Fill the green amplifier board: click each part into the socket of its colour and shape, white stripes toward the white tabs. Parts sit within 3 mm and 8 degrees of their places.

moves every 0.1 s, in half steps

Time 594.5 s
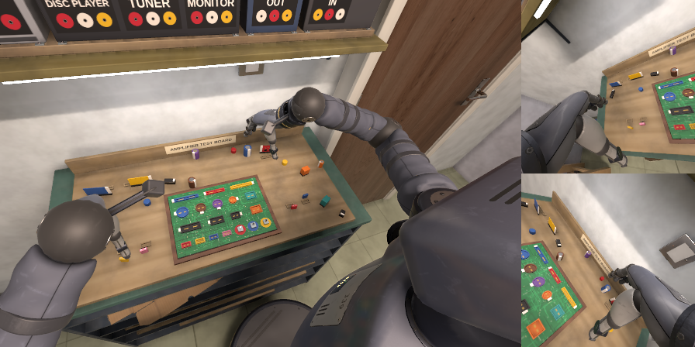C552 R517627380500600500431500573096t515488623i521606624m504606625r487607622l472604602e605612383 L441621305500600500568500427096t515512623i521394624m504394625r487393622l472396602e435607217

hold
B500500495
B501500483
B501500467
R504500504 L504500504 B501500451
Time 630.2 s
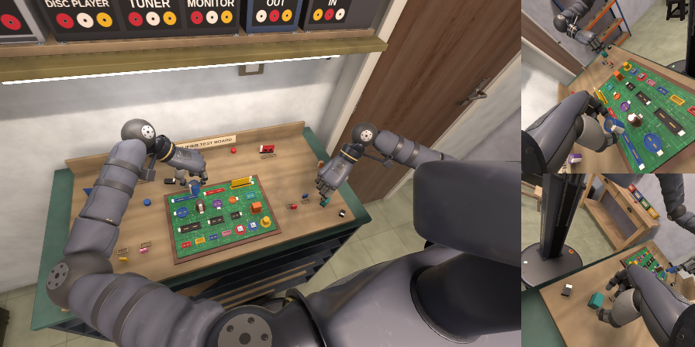C552 R577664363500600500432500427023t515521625i515573626m506543574r490540566l479540559e662621351 L468654358500600500401500483014t516474624i515435626m507455562r490457556l478458550e437620282

L465508451500536500500
L465514451500536500500
L469524458499532501500
L474532467499524501500
L485534478499514499500
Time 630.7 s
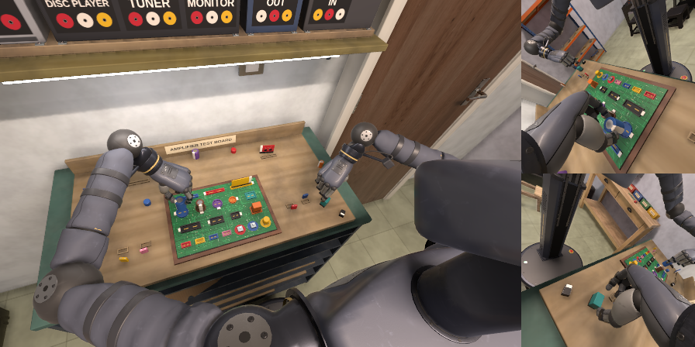C552 R577664363500600500432500427023t515521625i515573626m506543574r490540566l479540559e662620351 L460660347500600500401500511014t516474624i515435626m507455562r490457556l478458550e435620276

L495530491500506500500
R500500500 L500520497499502501500
L501510501
hold
hold
hold
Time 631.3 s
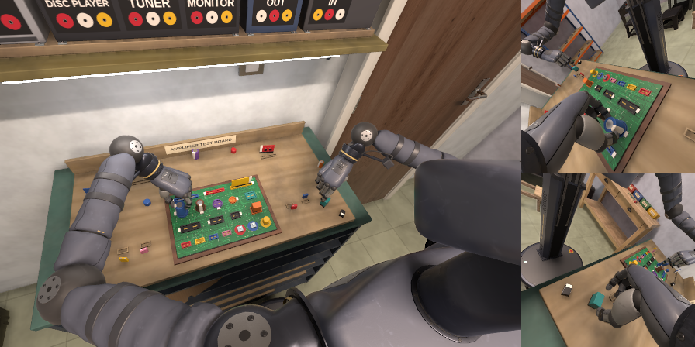C552 R577664363500600500432500427023t515521625i515573626m506543574r490540566l479540559e662620351 L460664346500600500401500513014t516474624i515435626m507455562r490457556l478458550e435621276

R500516497 L500500500
R502532496 L501502501
R503532497 L503502503
R501522499 L501504504
R500512500 L500508503
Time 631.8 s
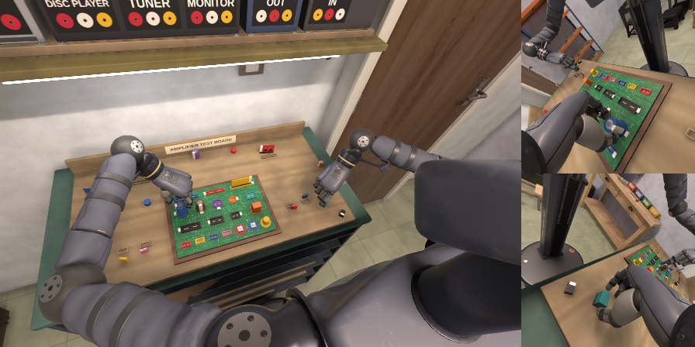C552 R577670363500600500432500427023t515521625i515573626m506543574r490540566l479540559e662622350 L460664347500600500401500513014t516474624i515435626m507455562r490457556l478458550e435621277

L500514500
hold
hold
L500502500
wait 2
Rt500505500i500496500 Lt500491498i501509498
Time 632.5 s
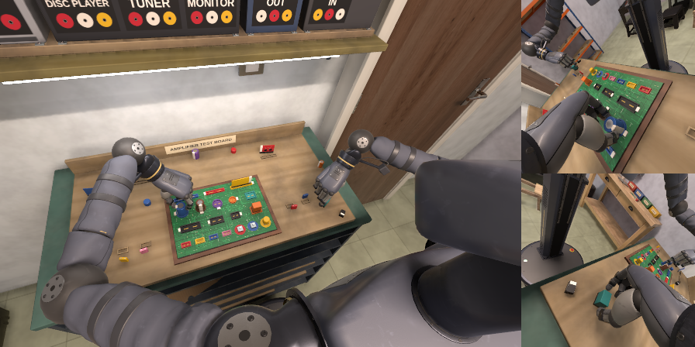C552 R577671363500600500432500427023t515521625i515573626m506543574r490540566l479540559e662622350 L460666347500600500401500513014t516474624i515434626m507455562r490457556l478458550e436622277

R500502500t500506500i500495500 Lt500497499i500503499
Rt500506500i500495500 Lt500501500i500499500
Rt500505500i500495500 Lt500502500i500498500
Rt500505500i500495500 L500500500t500503500i500497500
Rt500501500i500498500 L500494500t500504500i500496500
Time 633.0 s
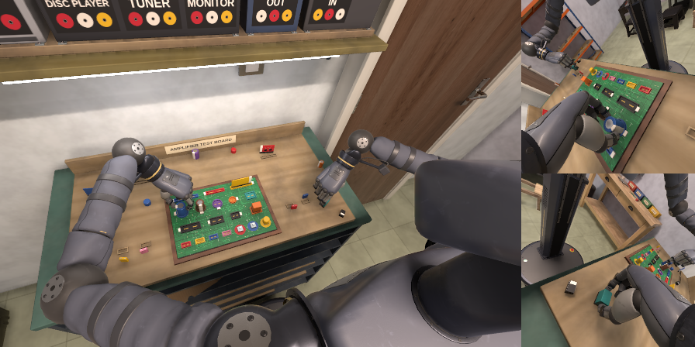C552 R577671363500600500432500427013t515527625i515568626m506543574r490540566l479540559e662622350 L460666347500600500401500513018t516476624i515432626m507455562r490457556l478458550e436622277

Rt500506498i500494498m500500499r500500499 L500478500i500496500m500500501
Rt501511497i501488497m500500497r500500497l500500498 L503464500t500501500m500501505r500500503l500501501
Rt501515496i502486496 L523472495m500501506r500501504l501502505
Rm500500497r500500497l501500497 L540490490t499499500m500500506r500504505l500502504
Rt501515496i502486496m500500497r500500497 L533504491m500500506r500502506l501501506
